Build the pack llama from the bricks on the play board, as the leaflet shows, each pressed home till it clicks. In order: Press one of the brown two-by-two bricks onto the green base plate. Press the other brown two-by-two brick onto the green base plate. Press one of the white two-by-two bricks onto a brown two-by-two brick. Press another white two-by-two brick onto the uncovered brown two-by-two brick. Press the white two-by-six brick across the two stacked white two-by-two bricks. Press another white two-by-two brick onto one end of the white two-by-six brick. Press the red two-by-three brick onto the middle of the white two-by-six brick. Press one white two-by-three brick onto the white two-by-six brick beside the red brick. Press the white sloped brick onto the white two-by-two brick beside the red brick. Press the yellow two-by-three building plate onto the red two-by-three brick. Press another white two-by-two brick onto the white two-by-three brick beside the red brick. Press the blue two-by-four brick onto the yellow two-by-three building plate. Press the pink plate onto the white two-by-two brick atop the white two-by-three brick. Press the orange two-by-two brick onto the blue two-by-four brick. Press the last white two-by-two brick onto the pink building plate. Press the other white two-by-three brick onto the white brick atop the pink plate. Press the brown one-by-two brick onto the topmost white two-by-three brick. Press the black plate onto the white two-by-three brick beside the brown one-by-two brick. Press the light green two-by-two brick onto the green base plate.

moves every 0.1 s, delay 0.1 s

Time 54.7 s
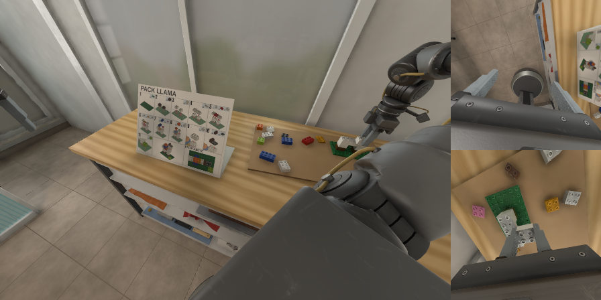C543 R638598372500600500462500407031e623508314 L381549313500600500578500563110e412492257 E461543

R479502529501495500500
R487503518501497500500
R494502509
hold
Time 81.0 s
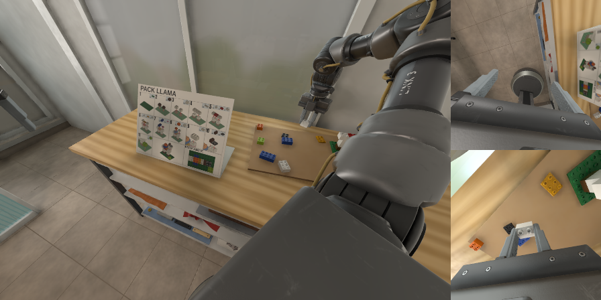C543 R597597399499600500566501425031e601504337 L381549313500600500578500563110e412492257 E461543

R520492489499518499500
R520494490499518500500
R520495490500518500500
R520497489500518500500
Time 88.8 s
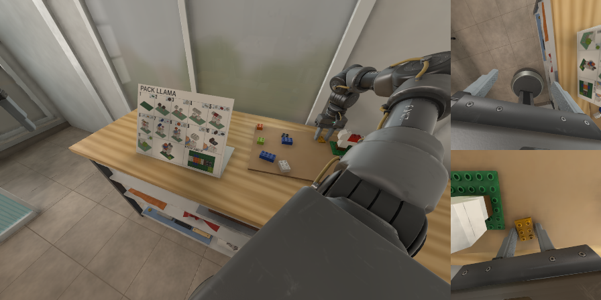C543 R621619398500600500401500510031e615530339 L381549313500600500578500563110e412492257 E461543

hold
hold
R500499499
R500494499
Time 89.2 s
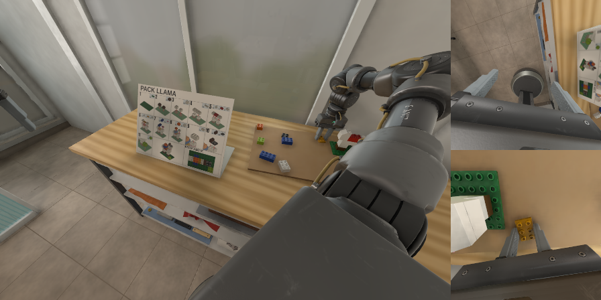C543 R621619398500600500401500510031e615530339 L381549313500600500578500563110e412492257 E461543

R500486500
R499475500
R499468499
R500464499500499500500e491474497
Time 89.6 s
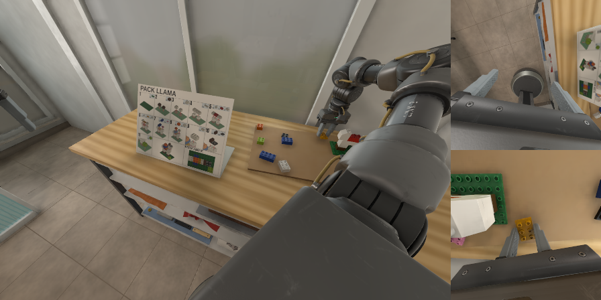C543 R621607398500600500401500510031e614524338 L381549313500600500578500563110e412492257 E461543

R501465498500497500500e488470496
R504471496500493500500e490475495
R506476494500488500500
R508480492500484500500
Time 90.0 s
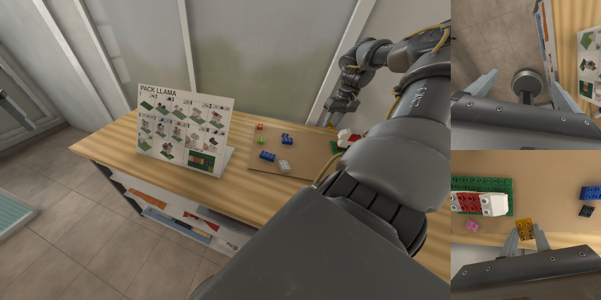C543 R623596397500600500400500500031e610513336 L381549313500600500578500563110e412492257 E461543

R510482490500482500500
R510483490499482500500
R509484490499482500500
R509487490500482500500
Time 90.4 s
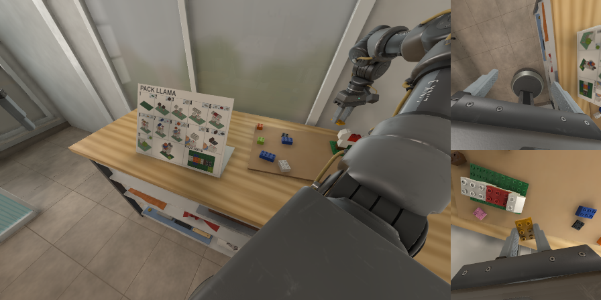C543 R627589393500600500404500473031e609507332 L381549313500600500578500563110e412492257 E461543

R509491490500482500500
R510495491500482500500
R510499491500482500500
R509500491500481500500
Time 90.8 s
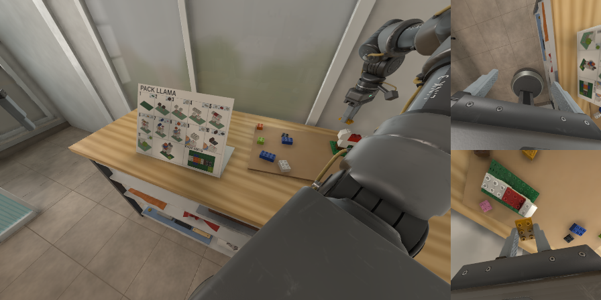C543 R631586389500600500415500447031e610504328 L381549313500600500578500563110e412492257 E461543

R509499490500481500500
R509499490500482500500
R509500490500482500500
R509500490500482499500
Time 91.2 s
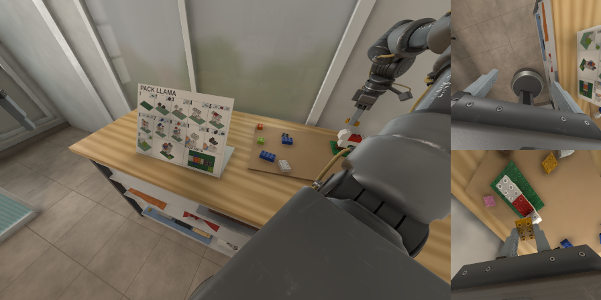C543 R635586384500600500433500426031e611502325 L381549313500600500578500563110e412492257 E461543

R509500490500482499500
R509499490500482500500
R509500491500482500500
R508503492500484500500
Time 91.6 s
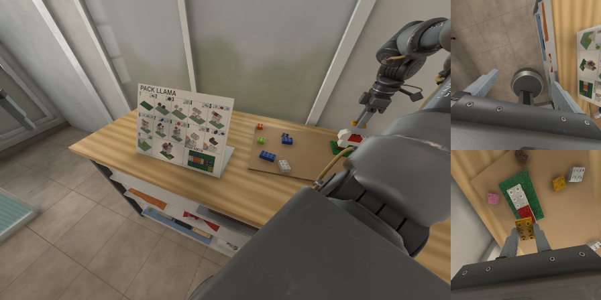C543 R639586380500600500456500410031e611499322 L381549313500600500578500563110e412492257 E461543

R506507494500488500500
R504514496500493500500
R502519498
R501516499
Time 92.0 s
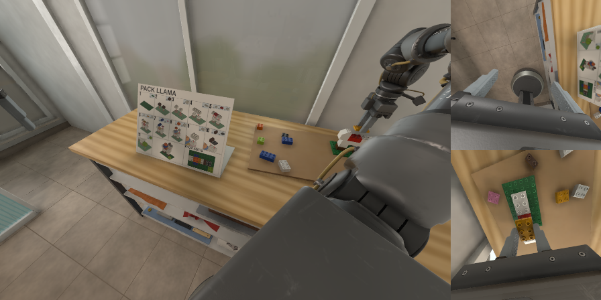C543 R641592378500600500468500405031e614502321 L381549313500600500578500563110e412492257 E461543

R500511500500500500500
R499505500
hold
hold
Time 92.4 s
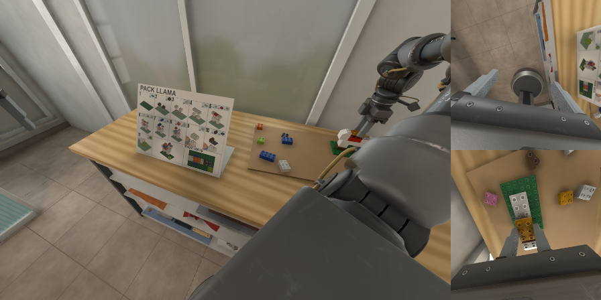C543 R641595378500600500468500405031e615503321 L381549313500600500578500563110e412492257 E461543

hold
R499502500
R498503501
R497504501e499499501
R498504500500499500500
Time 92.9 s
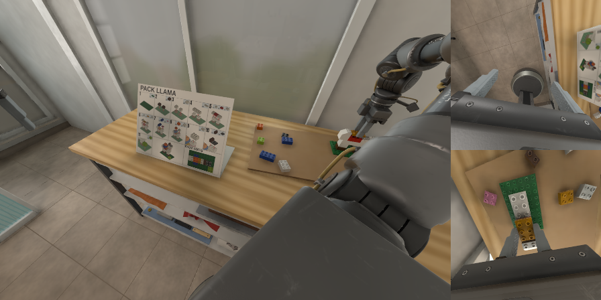C543 R640596379500600500468500405031e614503322 L381549313500600500578500563110e412492257 E461543

R499503500
R500504500
R500505500
R500507500
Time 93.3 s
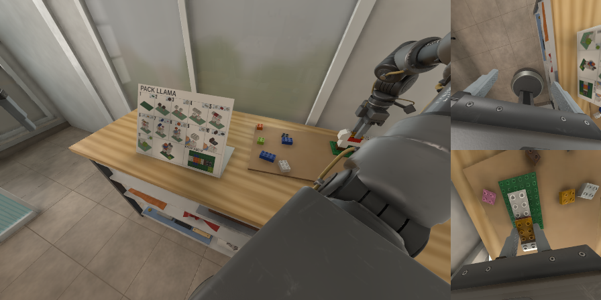C543 R640597379500600500468500405031e615504322 L381549313500600500578500563110e412492257 E461543

R500509500
R500511500
hold
R500509500
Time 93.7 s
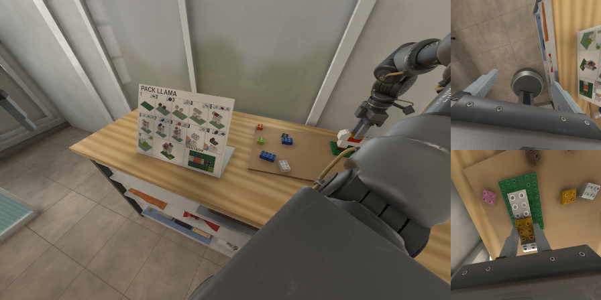C543 R640598379501600501468501405031e616505323 L381549313500600500578500563110e412492258 E461543

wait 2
R500505500
R500501500499500501514
hold
R500500499500500500500
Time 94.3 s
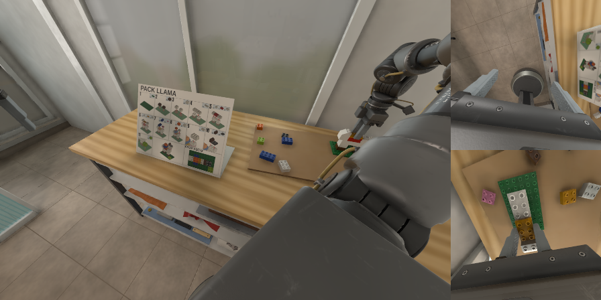C543 R640598379500600500468500405035e615504322 L381549313500600500578500563110e412492257 E461543

R500500499
R500498499
R500494500
R501488499
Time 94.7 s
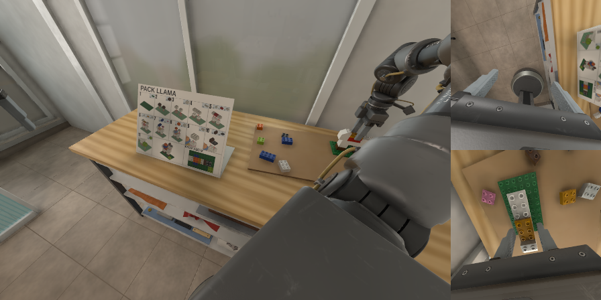C543 R640597379500600500468500405045e615504322 L381549313500600500578500563110e412492257 E461543

R505484491500498500500
R510484481500497500500
R516491469500495500500
R521499461500492500500
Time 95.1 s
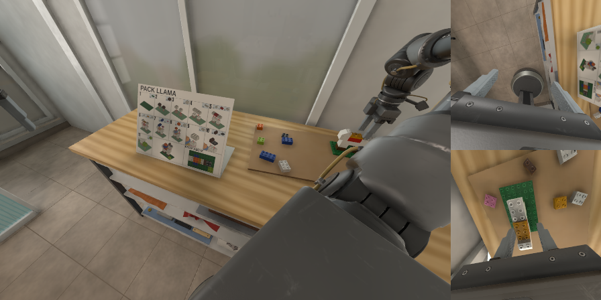C543 R644592371500600500473500404045e616499315 L381549313500600500578500563110e412492257 E461543

R522508458500492500500
R522515458500492500500
R521519460500492500500
R521521461499492500500
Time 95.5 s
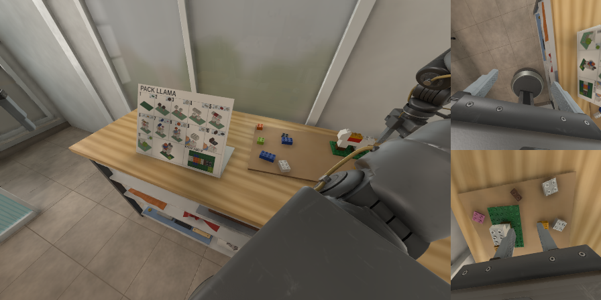C543 R654598353500600501485501401045e621499302 L381549313500600500578500563110e412492257 E461543

R522521461499493500500
R520520463500493500500
R515516471500494500500
R510511480500496500500
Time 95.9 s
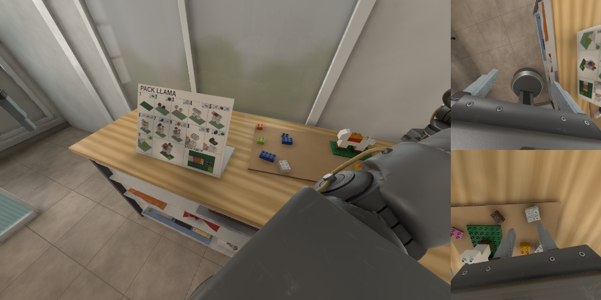C543 R662606338499600500495500400045e626502295 L381549313500600500578500563110e412492257 E461543

R505505490
hold
hold
hold
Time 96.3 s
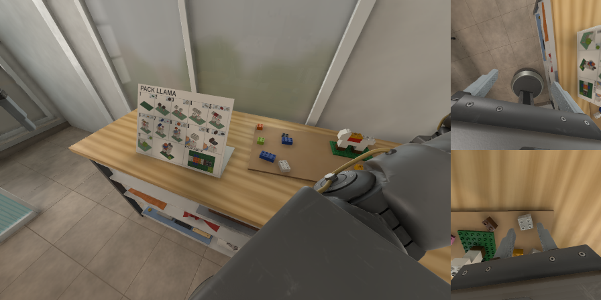C543 R663607335500600500497500400045e626502293 L381549313500600500578500563110e412492257 E461543

R500508500
R500516500
R500522501
R500524500
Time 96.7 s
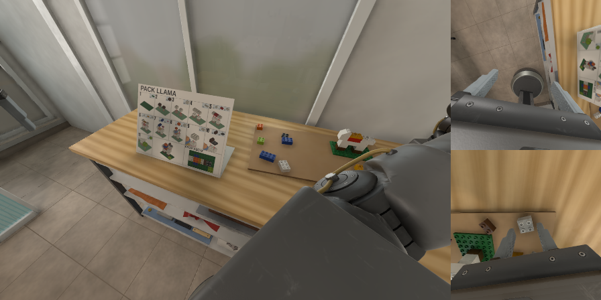C543 R663613335499600500497500400045e628506294 L381549313500600500578500563110e412492257 E461543

R500517500
R499508500
R500502500
hold
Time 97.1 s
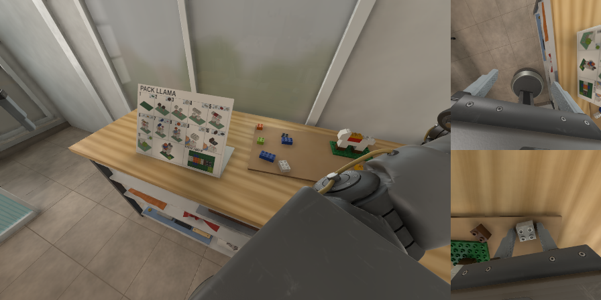C543 R663618336500600500497500400045e630509295 L381549313500600500578500563110e412492257 E461543

hold
R500500500500500500460
R499500499500500500460
R499500499500500499460
hold
R500499500500500500469
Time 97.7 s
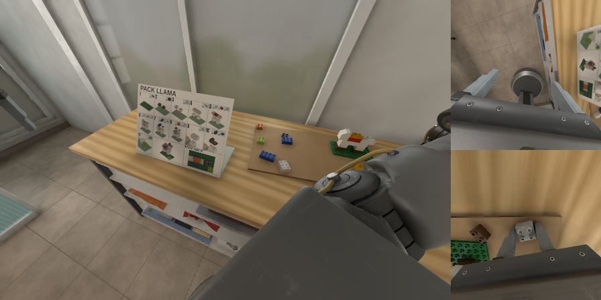C543 R663619335500600500497500400031e630509295 L381549313500600500578500563110e412492257 E461543

hold
R500499500
R500494500
R500487500
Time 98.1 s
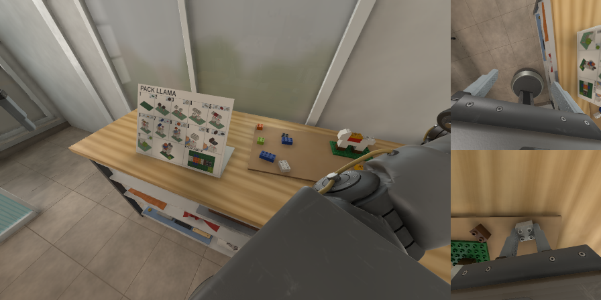C543 R663618335500600500497500400031e630508295 L381549313500600500578500563110e412492257 E461543

R499479504500501500500
R497473510500503500500
R494471521500505500500
R492473531500506500500
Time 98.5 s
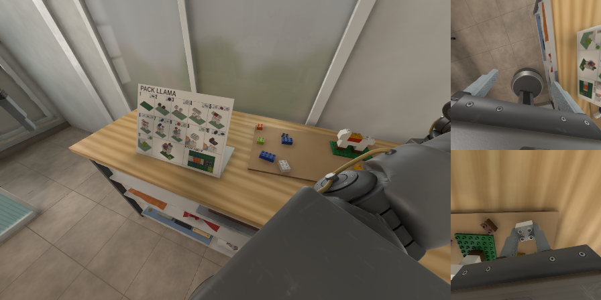C543 R662608339500600500494500400031e626503296 L381549313500600500578500563110e412492257 E461543

R490475537500508500500
R490476539500509500500
R489478540500508501500
R489483541500508501500
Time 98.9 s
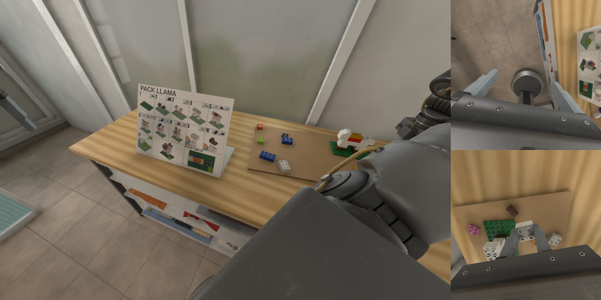C543 R658597355500600500482500402031e621501307 L381549313500600500578500563110e412492257 E461543

R489490541500509500500
R490498538500509500500
R493502527500506500500
R496503515501503500500
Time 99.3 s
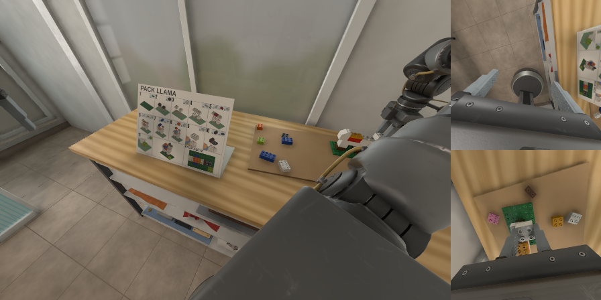C543 R654594372500600499470499405031e617505320 L381549313500600500578500563110e412492257 E461543

R499501506
R500500501
hold
hold
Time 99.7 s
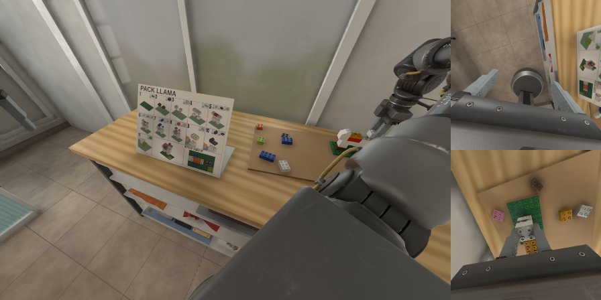C543 R653595375500600500468500405031e617506321 L381549313500600500578500563110e412492257 E461543

R500502500
R500504499
R500505499
R500504500
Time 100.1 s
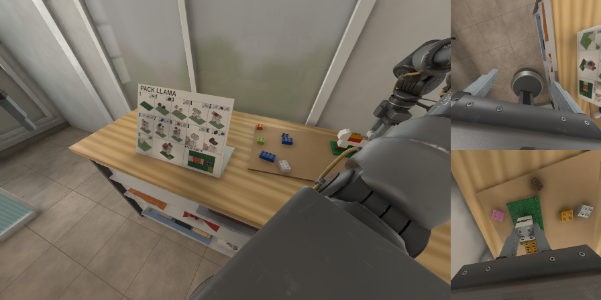C543 R653596374500600500468500405031e618507321 L381549313500600500578500563110e412492257 E461543

R500505500
R500506500
R500507500
R500509500
